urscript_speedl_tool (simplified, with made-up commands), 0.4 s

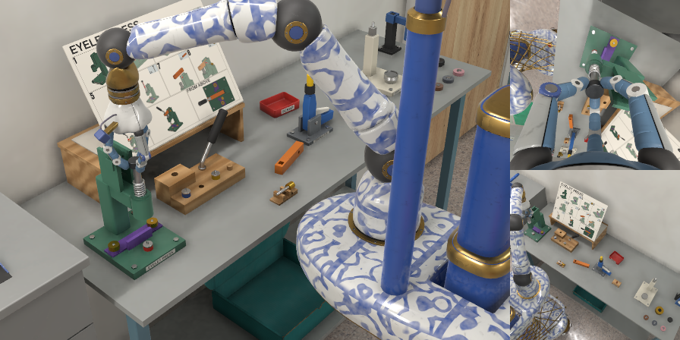R -261 783 1188, 1 100 2, -61 -1 79, 22, tips 0 -19 146, 16 9 147, -17 9 146. Base. Camera 1033, -1 56 83, 100 2 0

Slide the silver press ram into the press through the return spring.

speedl(in_tool([0.002, -0.001, 0.079, 0.00, 0.00, 0.00]), a=5)
rq_move(242)
set_thumb([0.000, 0.000, 0.000])
set_index([0.000, 0.000, 0.000])
set_middle([0.000, 0.000, 0.000])
set_base([0.000, 0.000, 0.000])
